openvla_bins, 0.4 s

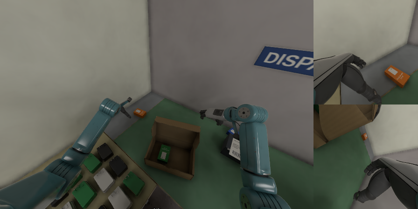R 301 89 587, 28 43 86, -80 -39 45, 68, tips 15 5 125, 21 88 126, 4 88 126. L -210 49 676, 30 48 82, 72 46 -53, 96, tips 15 10 124, 22 -104 125, 4 -103 126. Base. Camera 602, 0 -76 -66

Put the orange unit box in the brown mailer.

203 139 131 117 146 159 255 129 119 127 128 138 127 128 137 127 160 107 159 135 111 107 254 128 128 128 128 128 128 128 128 128 128 128 128
